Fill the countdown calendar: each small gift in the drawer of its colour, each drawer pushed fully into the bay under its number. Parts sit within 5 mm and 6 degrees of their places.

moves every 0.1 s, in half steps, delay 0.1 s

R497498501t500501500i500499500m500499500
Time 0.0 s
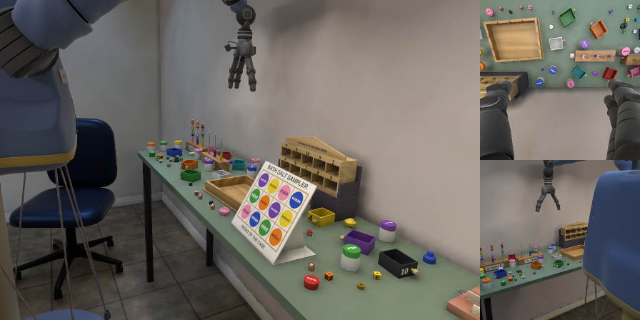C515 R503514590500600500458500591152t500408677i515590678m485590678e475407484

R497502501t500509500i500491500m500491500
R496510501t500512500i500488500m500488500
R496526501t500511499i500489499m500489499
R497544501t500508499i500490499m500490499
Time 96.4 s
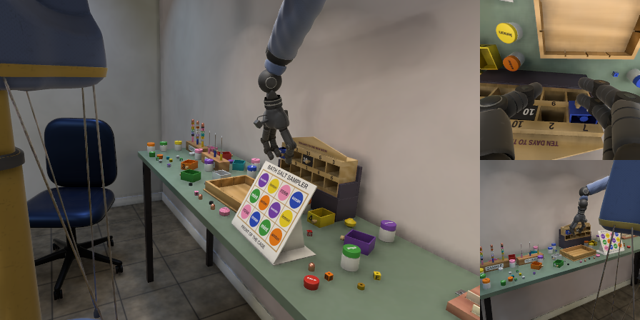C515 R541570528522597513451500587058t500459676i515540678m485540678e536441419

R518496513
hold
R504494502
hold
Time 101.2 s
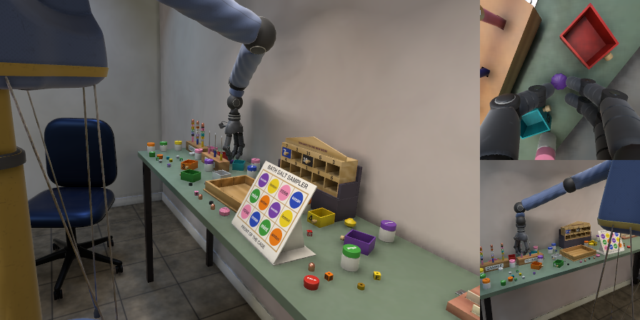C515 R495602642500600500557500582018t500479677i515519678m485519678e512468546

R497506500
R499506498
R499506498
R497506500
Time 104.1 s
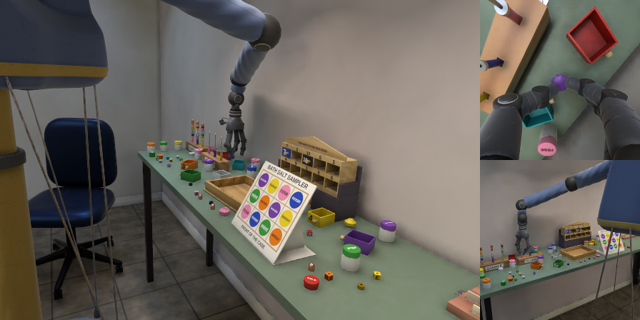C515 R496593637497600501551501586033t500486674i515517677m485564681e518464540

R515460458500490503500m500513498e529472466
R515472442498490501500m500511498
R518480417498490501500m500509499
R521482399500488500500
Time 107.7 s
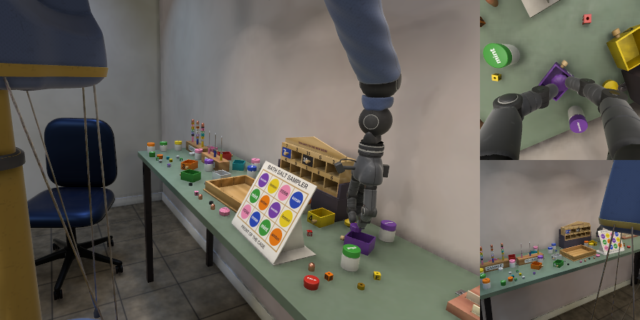C515 R585592444501600501507499600040t500486674i515517677m485579679e521433389

R504502492
R500498497
R497496500
hold
hold
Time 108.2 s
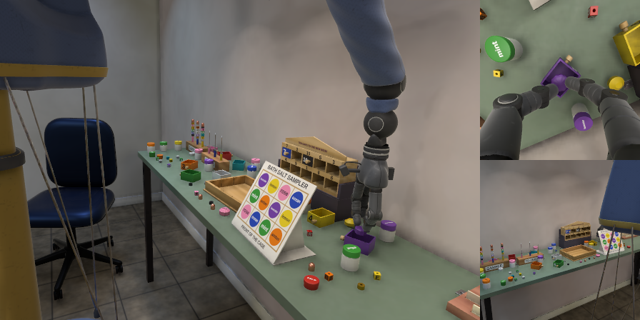C515 R585592443501600500507500600040t500486674i515517677m485579679e522433389

hold
R497506500500500503500
R497518502
R497524502
R498524501
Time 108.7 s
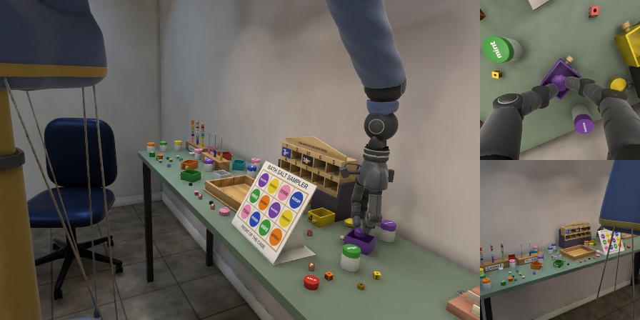C515 R585595443500600500507500600040t500486674i515517677m485579679e523435392

R497518500
R494512499
hold
R497498500
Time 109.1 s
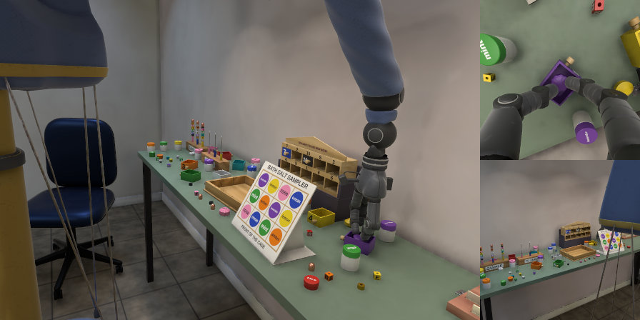C515 R585599443500600500507500600040t500486674i515517677m485579679e524436394

hold
hold
R498496501t500495502i500502501m500495499
R498492504m500492499
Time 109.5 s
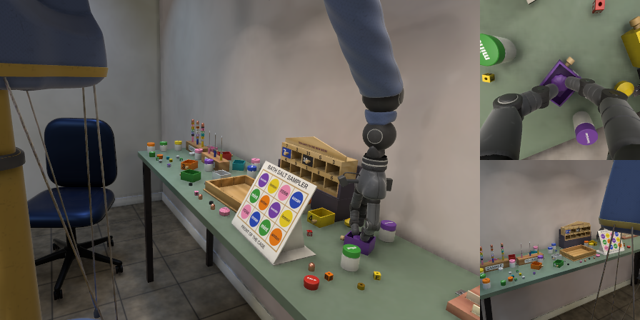C515 R585599443500600500507500600040t500485675i515517677m485577679e524436394

R498482504m500492499
R496476501500502500500m500490499
R494476499500504500500m500490499
R494480499500508497500i500501500m500489500
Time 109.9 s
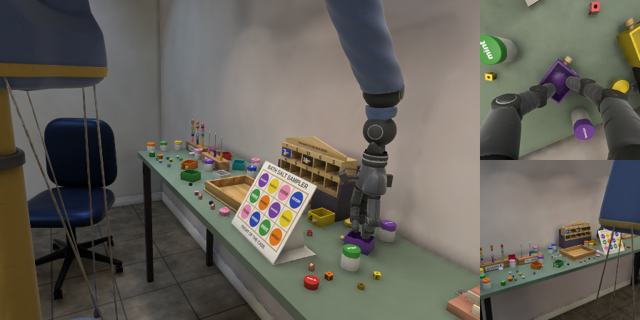C515 R585596444500600500508500600038t500481676i515519678m485564678e523435392

R493486501499520493500m500488500
R490492503496532488500m500487500
R485496504495546484500m500488500
R484496505492554481500m500488500
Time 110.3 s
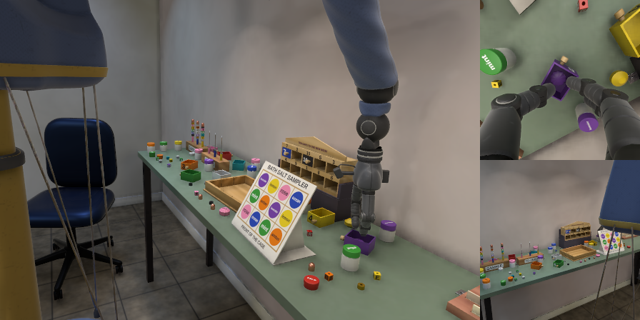C515 R584594445508600497530501595031t500481676i515520678m485550678e522433389

R484496505492554481500m500488500
R485496507492546483500m500488500
R488498504494532489500m500488500
R491498505495518494500m500488500
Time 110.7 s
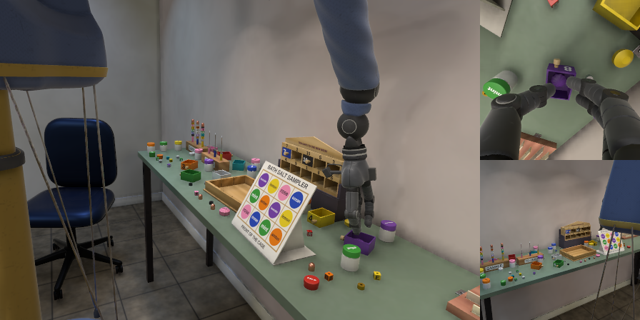C515 R582594445517598487561500579023t500481676i515520678m485533678e523434391

R494496502498508497500m500488500
Rm500488500
Rt500503499i500497499m500499499
Rt500510496i500491497m500496497
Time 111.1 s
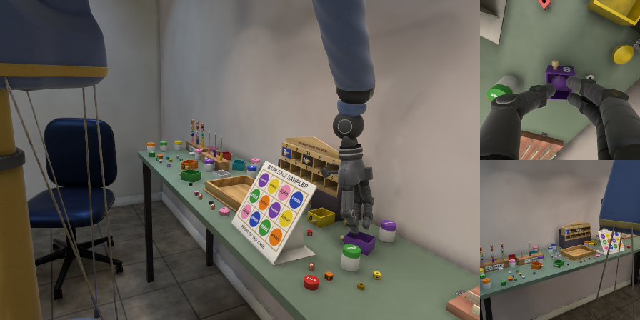C515 R581594446517597486563500578016t500483676i515518677m485523677e523434391

Rt500493500i500505500m500501500
R497498500t500482501i500516501m500509501
Rt500473502i500525502m500518502
R497500500t500480501i500520501m500517501
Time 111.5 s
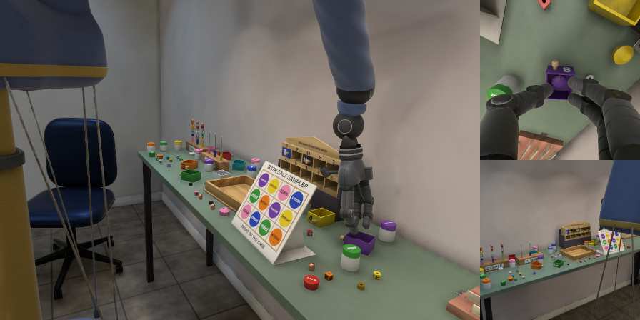C515 R581595446517597486563500578048t500464676i515534678m485534678e523434391

Rm500511500
R497500500
R497500500500502500500
R497504500
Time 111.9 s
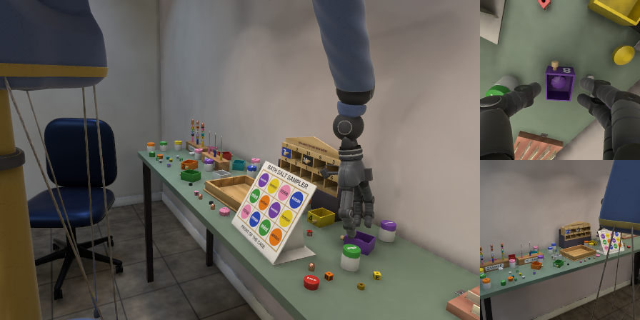C515 R581595446517597486563500578062t500457677i515542678m485542678e523435392

R497510500
R497522500
R497528500
R496526501
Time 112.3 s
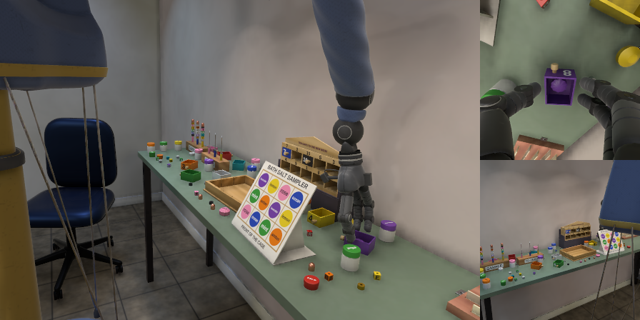C515 R581601446517598486563500577063t500457677i515542678m485542678e525436395

R497516500
R496506498
hold
hold
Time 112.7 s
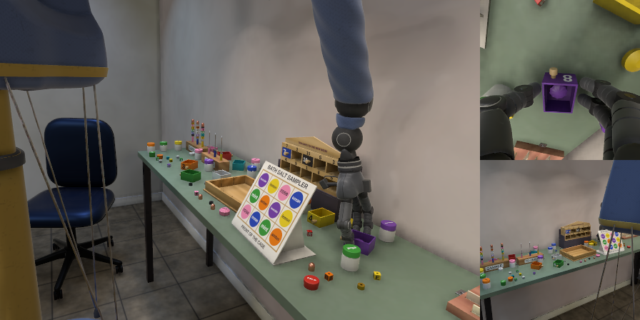C515 R581603446517597486563500577063t500457677i515542678m485542678e526437396

hold
Rt500504500i500495500m500496500
Rt500505500m500495500
Rt500505500i500495500m500495500
Rt500505500i500494500m500495500
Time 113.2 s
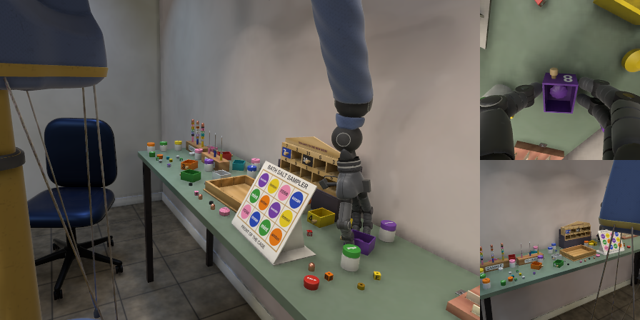C515 R581603446517598486563500577055t500460677i515538678m485538678e526437396

Rt500505500i500494500m500495500
Rt500501500i500499500m500495500
Rt500504499i500497499m500498499
Rt500509497i500493498m500495498
Rt500515496i500489497m500491498
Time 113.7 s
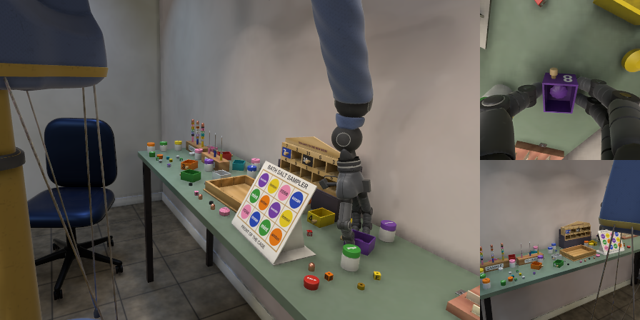C515 R581603446517598486563500577050t500463677i515535678m485535678e526437396

Rm500490498
Rt500514497i500489498m500489498
hold
hold
R497490500
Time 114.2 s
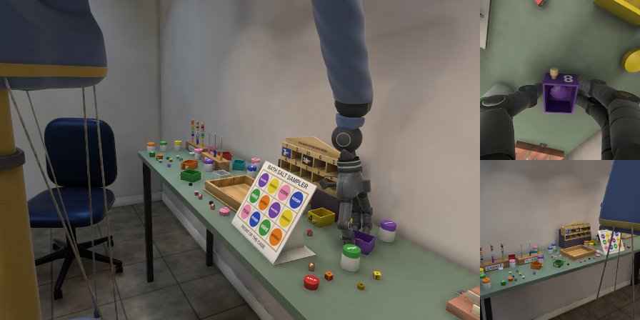C515 R581603446517598486563500577048t500464676i515535678m485535678e526437396

R497480502
R493468508
R488460514500498500500
R482460525500494503500
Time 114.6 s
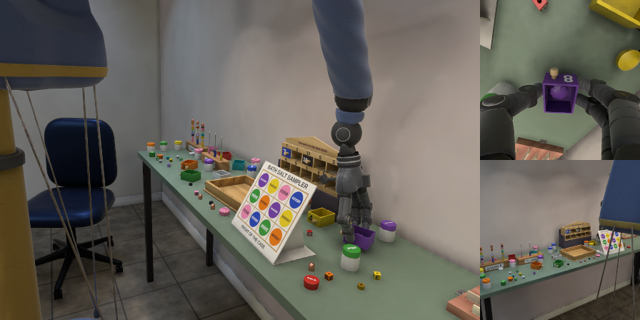C515 R580596448517598486562500578048t500464676i515535678m485535678e524436393

R474466538499488506500
R467472549501476507500
R461476557501462507500
R456478563501448504500
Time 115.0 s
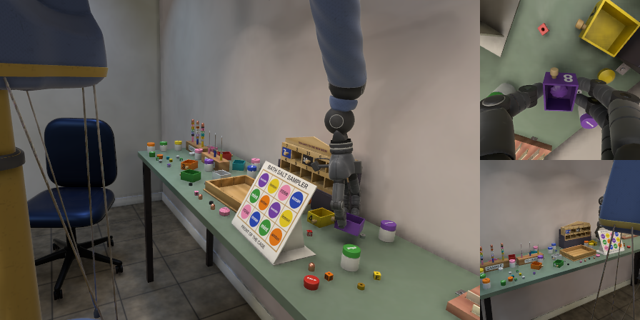C515 R574592457515598489548502588048t500464676i515535678m485535678e524435393

R452476569501440502500
R449476571500436500500
R449476574500434500500
R449476574500434500500
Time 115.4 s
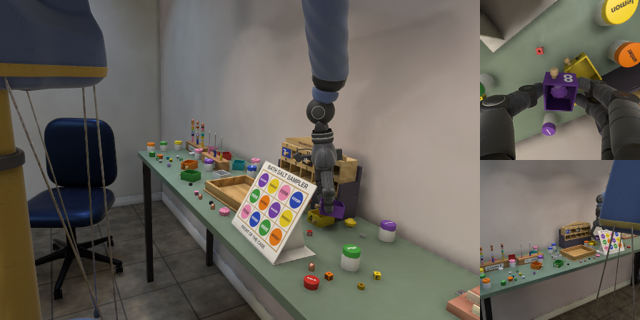C515 R564587473518598496504503600048t500464676i515535678m485535678e524435394

R452474571500436500500
R457478565501444502500
R462480558503452500500
R467482552504466499500
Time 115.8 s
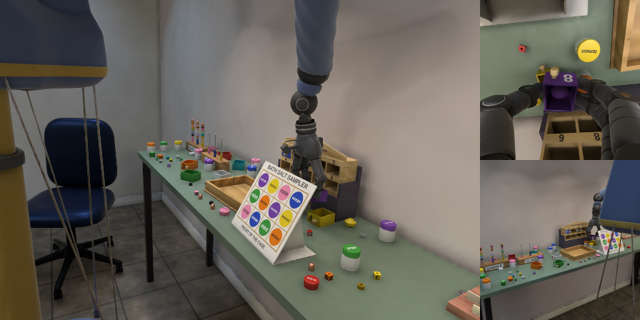C515 R555583487517598504462503593048t500464676i515535678m485535678e526435396

R476482547505478496500
R491486543506488495500
R505490535508494497500
R512494524
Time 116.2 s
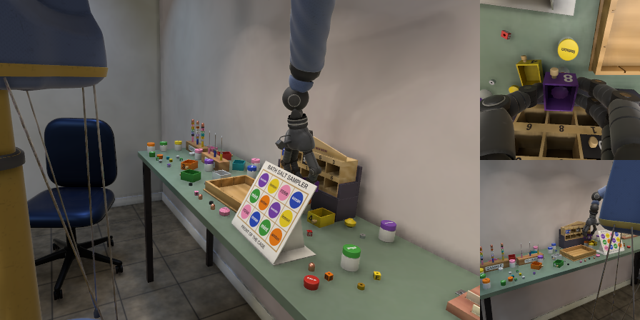C515 R553581496519598510452500588048t500464676i515535678m485535678e527436397

R511494514
hold
R498496501
hold
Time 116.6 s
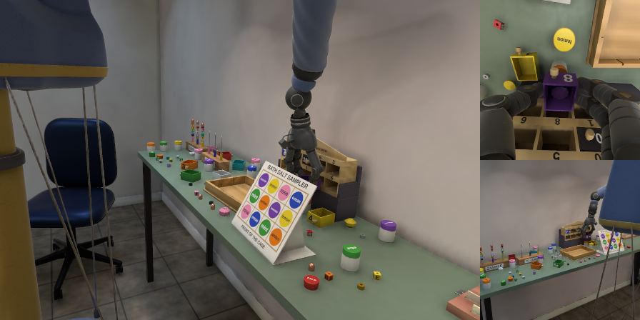C515 R555581498519598511452500588048t500464676i515535678m485535678e527437398

hold
R497496500
R500496500502500496500
R500494500
R499494498503500495500
hold
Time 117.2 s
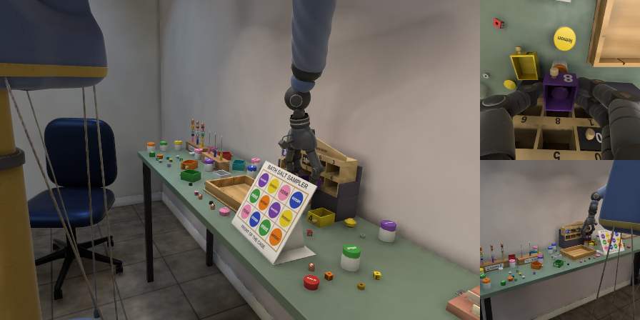C515 R556580499522597512452500588048t500464676i515535678m485535678e527436397

R499496498503500495500
R500494500
R500494500505500496500
R501494502
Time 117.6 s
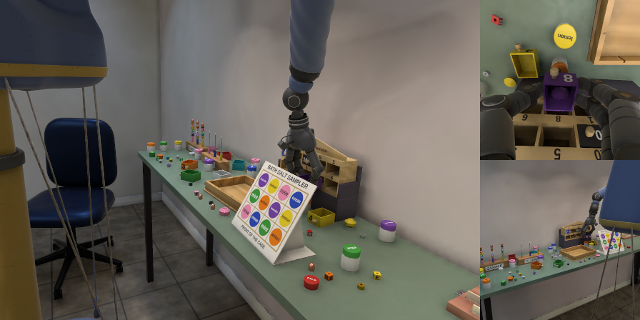C515 R556580499524596515452499588048t500464676i515535678m485535678e526436396

R504496502
R505496503
R507496505
R507496505
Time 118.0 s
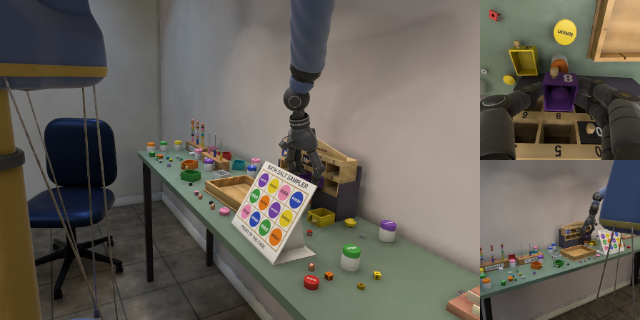C515 R558580499524596515452498588048t500464676i515535678m485535678e526436396

R505496503
R505496503
R507496505
R504496505
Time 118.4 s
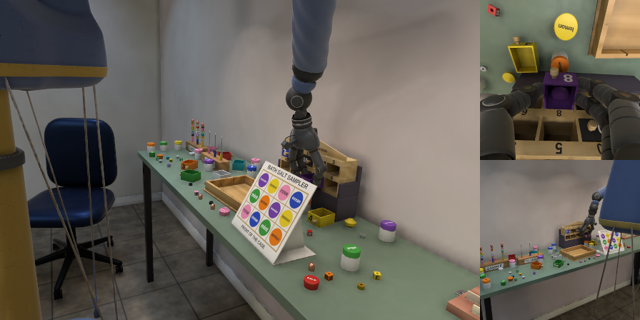C515 R560580500524596515452498588048t500464676i515535678m485535678e526436397

hold
hold
R497498500
hold
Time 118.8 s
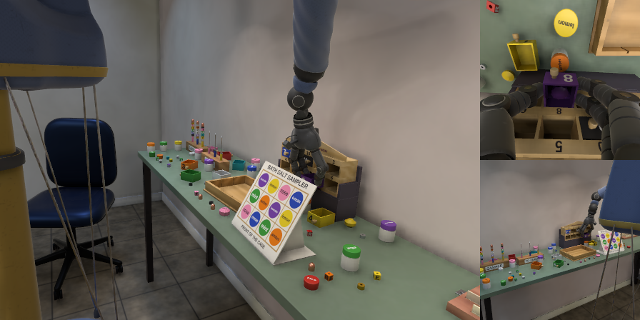C515 R560580501524596515452498588048t500464676i515535678m485535678e526436397

Rt500507499i500494499m500495499
Rt500499500i500499500m500499500
Rt500499500i500501500m500502500
Rt500498500i500503500m500503500
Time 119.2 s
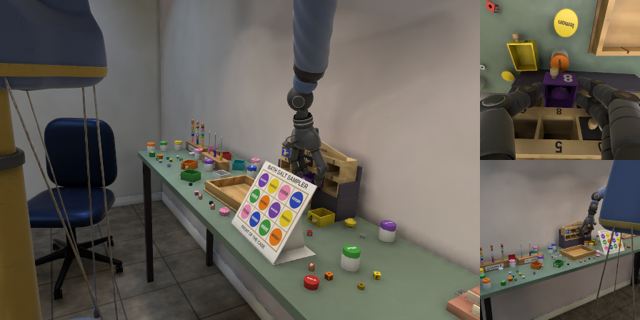C515 R560580501524596515452498588051t500462677i515536678m485536678e527436397

Rt500497500i500504500m500504500
hold
R497496500i500503500
Rt500499500i500501500
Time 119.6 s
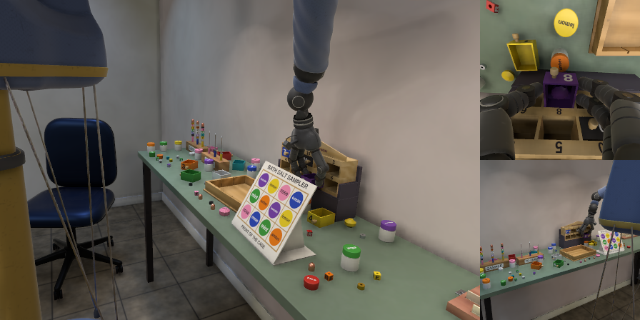C515 R560580501524596515452498588057t500460677i515540678m485539678e526436397

R492494496t500499500
R480492491
R461492480499500498500
R441494468
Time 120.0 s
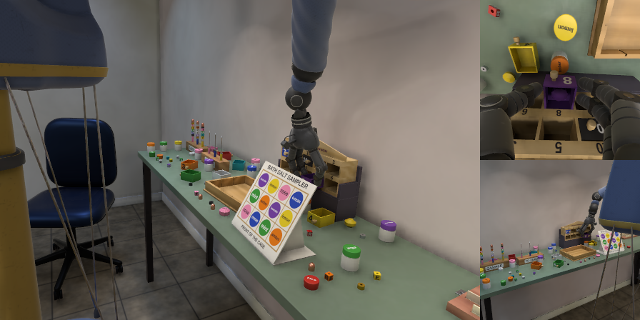C515 R556579499525596515452499588058t500459677i515540678m485539678e525435395

R437498463498500501500
R451502467
R477506465497500502500
R502512455
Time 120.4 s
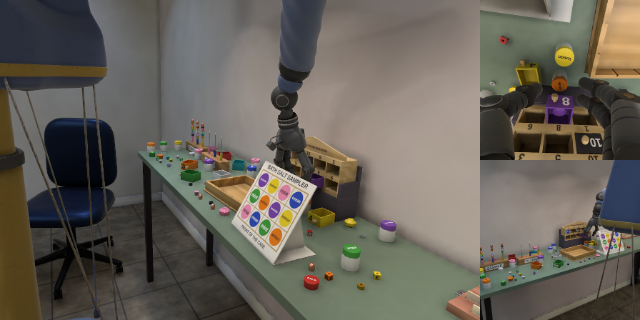C515 R547581490524596513452500588058t500459677i515540678m485540678e523433390

R520512451498500501500
R525508454498500501500
R526504474
R525500496
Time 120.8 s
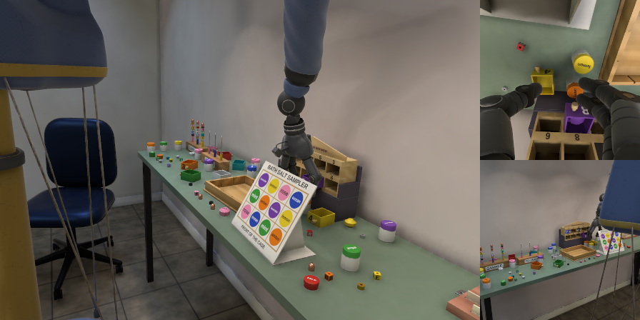C515 R553583482523596513452500588058t500459677i515540678m485540678e520430387

R524498511
R527496517
R527496517
R527496514
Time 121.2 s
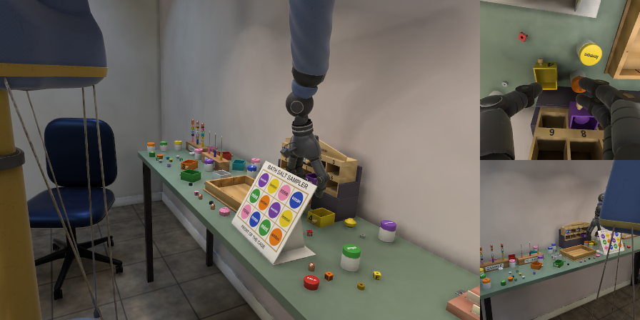C515 R559583485523597513452500587058t500459677i515540678m485539678e522432389

R527496514
R525496516m500501501
R522496515
R521496514
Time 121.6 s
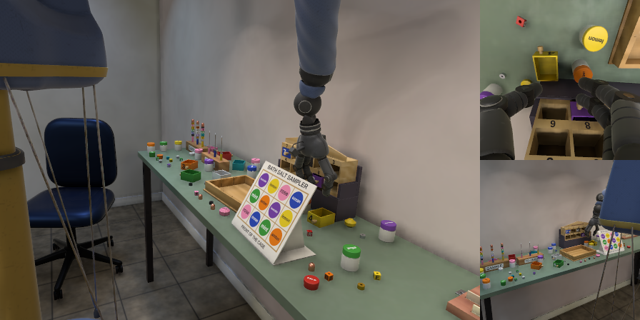C515 R564583489523597513451500587058t500459677i515540678m485540678e524434392

R515498509m500501500
R505498503m500501500
hold
hold
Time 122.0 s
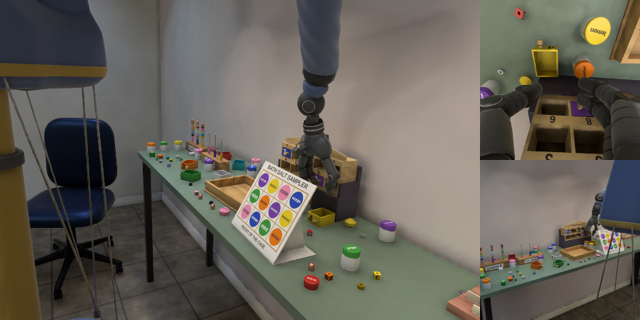C515 R565583489523597513451500587059t500459677i515540678m485541678e524434393

R493498498t500504500i500495500m500496500
R483498491t500512500i500487500m500488500
R475500482498502501500t500512500i500487500m500488500
R475502472497500502500t500512500i500487500m500488500
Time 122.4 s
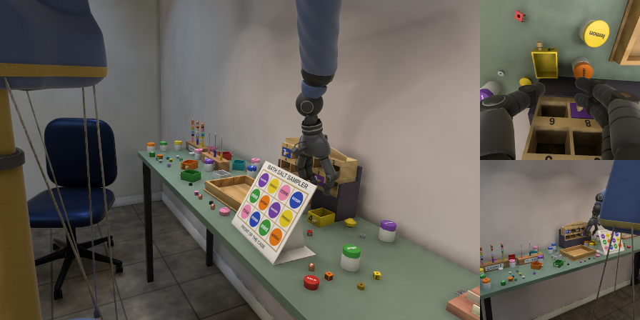C515 R562583487522597512451500587036t500470677i515528678m485530678e523433392

R491506469498498504500t500512500i500488500m500488500
R509510470498496507500t500505500i500494500m500489500
R528516465495494509500t500505500i500495500m500494500
R538522462493492511500t500502499i500497499m500499499
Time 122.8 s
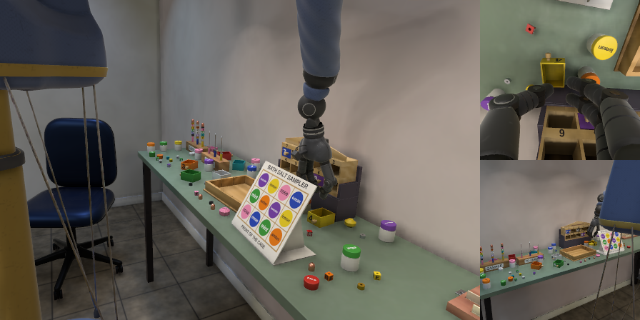C515 R566587479517598510448500585018t500479677i515519679m485519678e523433391

R532526467495492509500t500508498i500493498m500496498
R520528477495494507500t500502499i500497499m500497499
R507526487t500506498i500495498m500494499
R502520496t500498501i500502501m500500501
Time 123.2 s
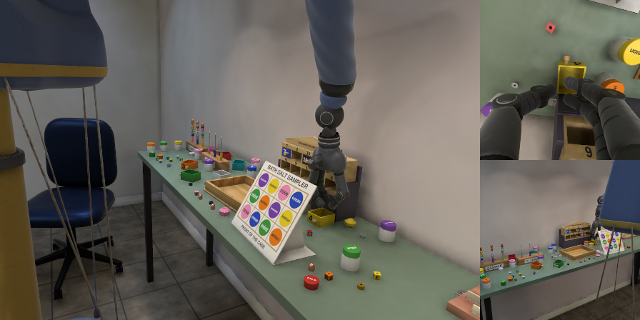C515 R570593475512599508445500584009t500483675i515515677m485516677e524435394

R499510498500500500500i500503501m500502501
hold
hold
hold
R497502502
